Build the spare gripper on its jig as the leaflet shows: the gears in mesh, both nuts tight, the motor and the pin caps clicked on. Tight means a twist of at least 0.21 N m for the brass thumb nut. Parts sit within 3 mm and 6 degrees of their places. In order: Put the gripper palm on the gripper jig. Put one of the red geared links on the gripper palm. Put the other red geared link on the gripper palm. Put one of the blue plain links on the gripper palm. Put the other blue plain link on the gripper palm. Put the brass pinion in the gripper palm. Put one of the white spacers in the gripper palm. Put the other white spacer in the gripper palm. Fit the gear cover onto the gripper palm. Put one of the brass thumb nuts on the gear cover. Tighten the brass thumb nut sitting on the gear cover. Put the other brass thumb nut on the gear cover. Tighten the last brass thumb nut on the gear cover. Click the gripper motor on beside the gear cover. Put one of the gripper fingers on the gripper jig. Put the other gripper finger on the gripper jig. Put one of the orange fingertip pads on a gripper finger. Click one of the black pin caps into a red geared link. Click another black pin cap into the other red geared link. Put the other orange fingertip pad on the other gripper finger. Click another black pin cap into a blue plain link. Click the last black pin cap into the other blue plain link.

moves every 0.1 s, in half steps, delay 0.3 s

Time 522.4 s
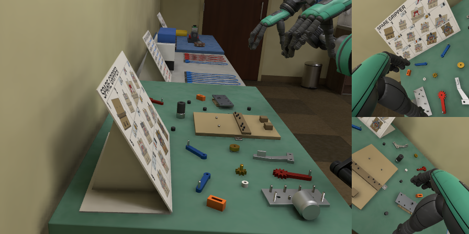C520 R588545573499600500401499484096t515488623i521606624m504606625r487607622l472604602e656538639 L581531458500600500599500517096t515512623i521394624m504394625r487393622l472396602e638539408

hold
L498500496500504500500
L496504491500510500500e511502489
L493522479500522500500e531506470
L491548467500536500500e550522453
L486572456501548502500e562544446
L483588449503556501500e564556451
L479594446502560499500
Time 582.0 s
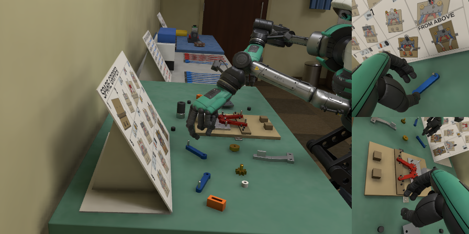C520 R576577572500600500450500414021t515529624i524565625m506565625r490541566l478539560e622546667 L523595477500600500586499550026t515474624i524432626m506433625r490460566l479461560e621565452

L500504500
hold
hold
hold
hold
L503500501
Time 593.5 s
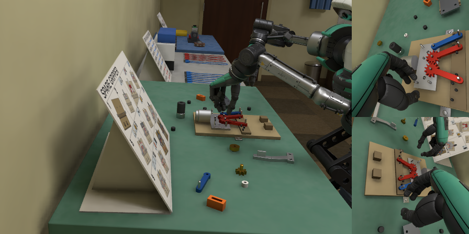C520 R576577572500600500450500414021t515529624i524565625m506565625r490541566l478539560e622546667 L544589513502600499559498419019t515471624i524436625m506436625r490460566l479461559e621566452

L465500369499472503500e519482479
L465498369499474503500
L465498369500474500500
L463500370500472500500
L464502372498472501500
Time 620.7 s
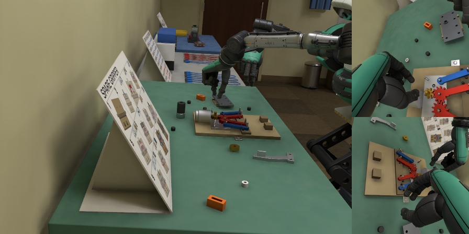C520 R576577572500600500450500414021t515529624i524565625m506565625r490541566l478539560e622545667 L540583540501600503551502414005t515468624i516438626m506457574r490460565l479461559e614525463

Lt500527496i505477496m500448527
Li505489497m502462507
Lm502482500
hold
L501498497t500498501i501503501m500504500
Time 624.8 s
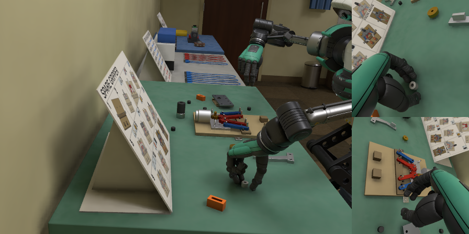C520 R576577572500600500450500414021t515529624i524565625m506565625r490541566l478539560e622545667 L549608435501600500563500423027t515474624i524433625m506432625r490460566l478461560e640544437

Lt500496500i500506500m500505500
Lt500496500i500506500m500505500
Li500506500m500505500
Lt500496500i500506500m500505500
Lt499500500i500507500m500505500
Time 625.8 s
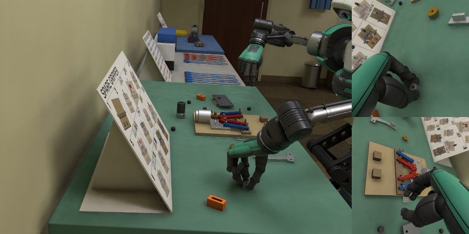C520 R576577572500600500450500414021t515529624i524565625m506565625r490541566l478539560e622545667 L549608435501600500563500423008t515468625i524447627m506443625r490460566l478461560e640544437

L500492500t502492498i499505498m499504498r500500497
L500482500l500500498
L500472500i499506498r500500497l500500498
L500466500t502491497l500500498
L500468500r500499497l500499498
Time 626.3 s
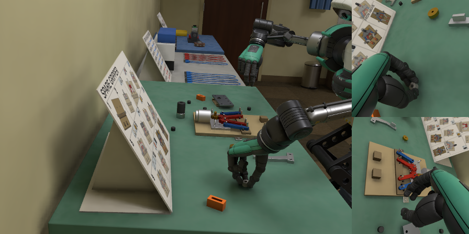C520 R576577572500600500450500414021t515529624i524565625m506565625r490541566l478539560e622545667 L549607435501600500563500423007t515466624i524444626m506442625r490460561l479460555e640544436

L500476500
hold
Lr500499498l500499498
hold
hold
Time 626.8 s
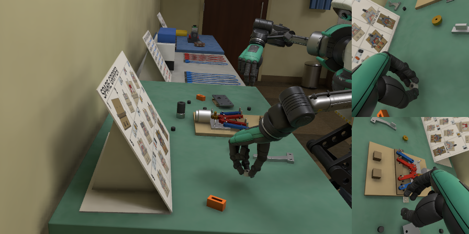C520 R576577572500600500450500414021t515529624i524565625m506565625r490541566l478539560e622545667 L549600435501600500563500423007t515466624i524445625m506443625r490459558l478459553e641543436

L500482506500496500500r499498499
L499466518500494500500
L496466547498490501500e520484492
L492476579498486501500
L487486605500482500500
L487494618500480500500t503491497m500505498
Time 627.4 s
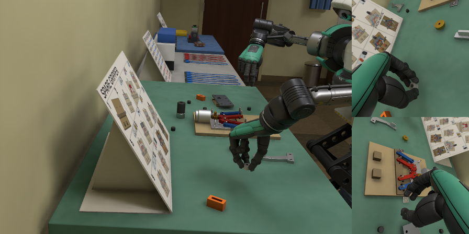C520 R576577572500600500450500414021t515529624i524565625m506565625r490541566l478539560e622545667 L549596437501600500566500425007t515466624i524445625m506443625r490457556l478458551e642542436

L485498625500480500500t503490497i498507497
L485498625501480502500t502489497e483482507
Re500496500 L484498624501478502500e474472515
L486498623501478502500e465476519
L487502625500478500500e456482525
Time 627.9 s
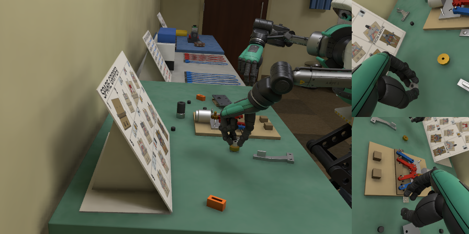C520 R576577572500600500450500414021t515529624i524565625m506565625r490541566l478539560e622545667 L545593466501600499577499437007t516466624i524445625m506443625r490457556l478458551e644539435

Re500504500 L485496625501478502500e447474535
L487498620501480502500e442468544
L487500614501480502500e441468551
L488500600502482499500e444470554
L491504582502484499500e457476546
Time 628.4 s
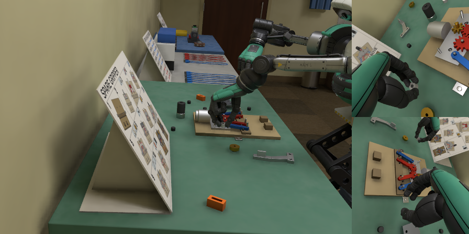C520 R576577572500600500450500414021t515529624i524565625m506565625r490541566l478539560e622545667 L541593499499600498588500453007t515466624i524445625m506443625r490457556l478458551e634533441

L493506555501490502500
L497512534501494502500
L500510515
hold
hold
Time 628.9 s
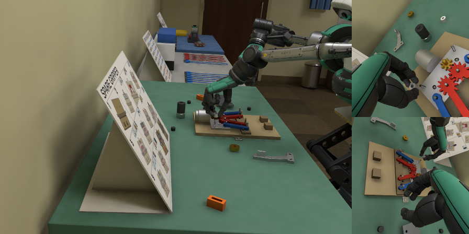C520 R576577572500600500450500414021t515529624i524565625m506565625r490541566l478539560e622545667 L538594520499600499593500465007t515466624i524445625m506443625r490457556l478458551e621526454

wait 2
L502500499
L504504498
L502506499499500498500
L499506498
L502504499
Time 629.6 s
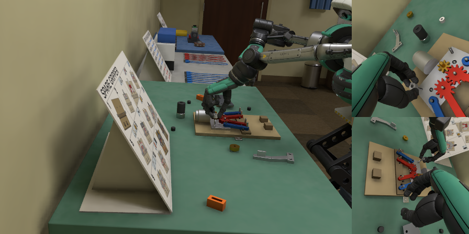C520 R576577572500600500450500414021t515529624i524565625m506565625r490541566l478539560e622545667 L538595521499600499594501465007t515466624i524445625m506443625r490457556l478458551e620526455

L504504500
hold
L501500502
L499500503
L496502502
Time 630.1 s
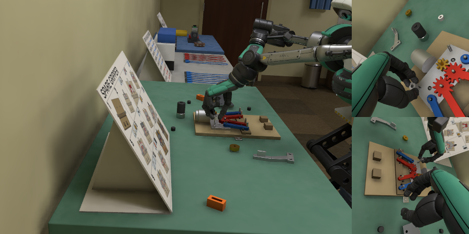C520 R576577572500600500450500414021t515529624i524565625m506565625r490541566l478539560e622545667 L539597521500600499594500465007t515466624i524445625m506443625r490457556l478458551e620527455

L497502499
hold
L502500499
hold
L502502499
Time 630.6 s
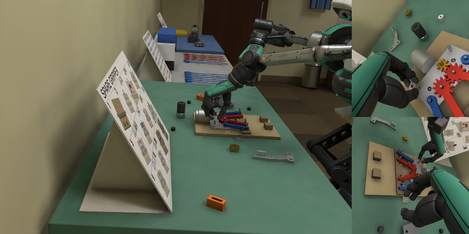C520 R576577572500600500450500414021t515529624i524565625m506565625r490541566l478539560e622545667 L538597521500600499594500465007t515466624i524445625m506443625r490457556l478458551e619527455

hold
hold
hold
L501504502
L501512502
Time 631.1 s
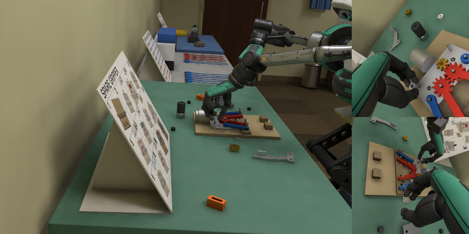C520 R576577572500600500450500414021t515529624i524565625m506565625r490541566l478539560e622545667 L538598521500600499594500465007t515466624i524445625m506443625r490457556l478458551e619527455

L500516500
L502516499
L502516499
L502514499
L500510500
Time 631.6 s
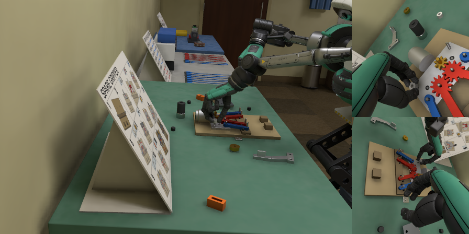C520 R576577572500600500450500414021t515529624i524565625m506565625r490541566l478539560e622545667 L538600521500600499594500465007t515466624i524445625m506443625r490457556l478458551e619528455

hold
hold
R489494500500508500500t500497500i500503500m500502500 Lt502492497i499505498m500504498
R474492500500516500500 Lt501497499i500502499m500501499
R450502499500532500500 L500498500t500501500i500499500m500499500
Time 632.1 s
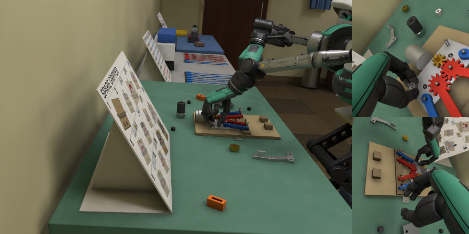C520 R576577572500600500450500414021t515529624i524565625m506565625r490541566l478539560e622545667 L538603521500600499594500465006t515466624i524445625m506443625r490457556l478458551e618529455

R428516498500546500500 Lt500501500m500499500
R410526498499558503500 Lt500502500i500498500m500498500
R400530499499564503500 L500498500t500502500i500498500m500498500
R395530498499566503500 L500494500t500502500i500497500m500497500
R395530498501566502500e457496438 L502486499i500496500m500497500r500501502l500501501e503488501
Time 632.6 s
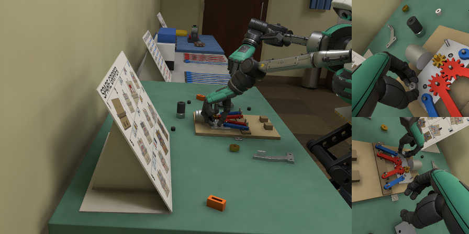C520 R564578571501600500429500430027t514526624i524568625m506567626r490541566l478539560e618545664 L538603521500600499594500465010t515468624i524443625m506442625r490457556l478458551e618529455

R395530498501568502500e455496430 L502472499i500496500r500502504l500501504
R395530498499568503500e456500421 L498458496500496500500r501503505l500501503
R397530497499566503500e459506413 L489448474500478500500r500501506l501501505
R402528498502562504500e464504404 L478442446501458502500m500499500
R417528498502556504500e471506406 L469444422500444500500r500499503l500500503
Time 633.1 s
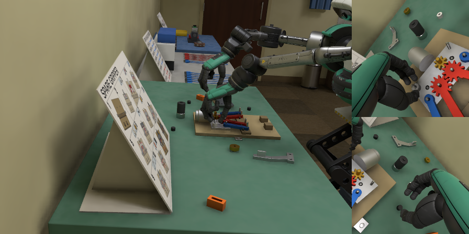C520 R536587571502600498402501482027t514526624i524568625m506567626r490541566l478539560e608545649 L538599521500600499594500465016t515470624i524438625m506438625r490458559l478459553e619527455

R434526497501546502500 L465448406502438499500r500500502l500500502
R456526499499532503500 L462450403500436500500r500500502
R478528500501520502500 L463454405500436500500e497498503
R492518501 L466458419500444500500r500501501l501500501
L473470431500454500500
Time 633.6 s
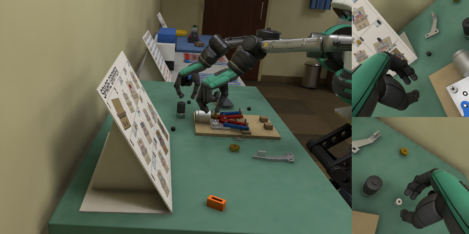C520 R515595570501600497405502530027t514526624i524568625m506567626r490541566l478539560e599547626 L532585504500600500600500508017t515470624i524438625m506437625r490459564l478460558e623523454

L483486453497468499500
L488500472497482499500l500501501
L495506489500492500500
L498502496
hold
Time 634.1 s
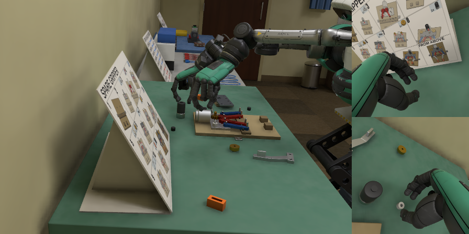C520 R513598570501600498407501536027t514526624i524568625m506567626r490541566l478539560e599548621 L525577486500600500588500547017t515470624i524438625m506437625r490460566l479460559e621522455

hold
R502520504
R502540504499502503500
R502544504
R501532502
R501518502
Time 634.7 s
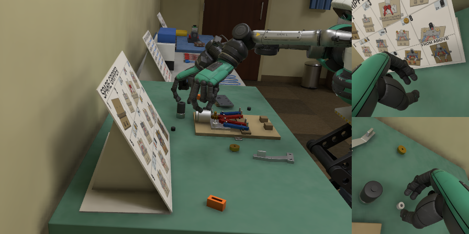C520 R513599571500600498407501536027t514526624i524568625m506567626r490541566l478539560e599549621 L524578485500600500587500549017t515470624i524438625m506437625r490460566l479461560e621522456

hold
R500500500
hold
Rt501504500i500498500m500497500
Rt501506500i500495500m500494500
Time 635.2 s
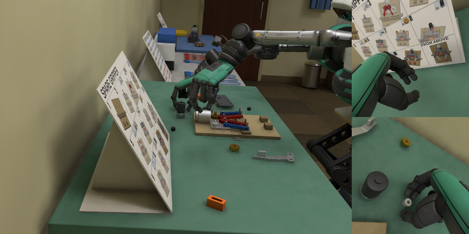C520 R513607571499600497407500537027t514526624i524568625m506567626r490541566l478539560e599553622 L524578485500600500587500549017t515470624i524438625m506437625r490460566l479461560e621522456

hold
Rt500505500i500495500m500494500
R500498500t500504500i500495500m500494500
Rt500504500i500495500m500494500
Rt500505500i500495500m500497500
Rt499500500i500495500m500500499
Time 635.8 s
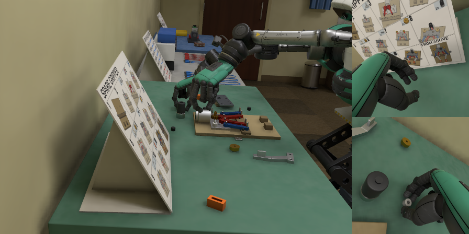C520 R513607571499600497407500536014t515532625i524562625m506560626r490541566l478539560e599553622 L524578485500600500587500549017t515470624i524438625m506437625r490460566l479461560e621522456

Rt500503499i500499500m500497499
Rt500508497i499498498m500494497r500500499l501501499
Rt501512496i499497498r500500497l501500497
Rl501501497
Ri499496499m499495498r500500497
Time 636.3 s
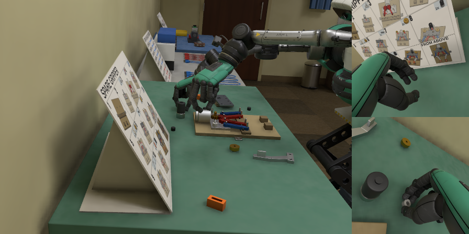C520 R513607571499600497407500536009t515533625i524558626m507557626r490541566l478539560e599553622 L524578485500600500587500549017t515470624i524438625m506437625r490460566l479461560e621522456

Ri499495499m499494498r500500497l501500497
Rt500509498l500500498
Rr500500497l500500498
Rr500501497l500500498
R502494499
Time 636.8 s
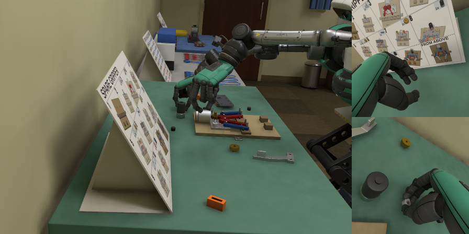C520 R513607571499600497407500536007t516535624i524558625m506557626r490540562l479539555e599553622 L524578485500600500587500549017t515470624i524438625m506437625r490460566l479461560e621522456

R502486499t500510497r500501497l500501498
R500476500
R500468500
R500468500r500501499l500501499
R500472500
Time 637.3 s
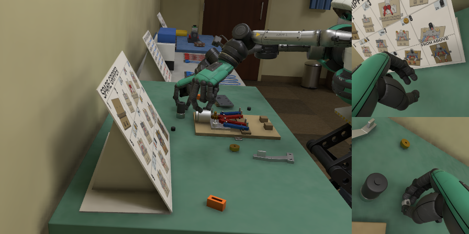C520 R513605571499600497407500536007t516535625i524557625m506556626r490541558l478540553e599552622 L524578485500600500587500549017t515470624i524438625m506437625r490460566l479461560e621522456

R501484502
hold
hold
hold
R501498497
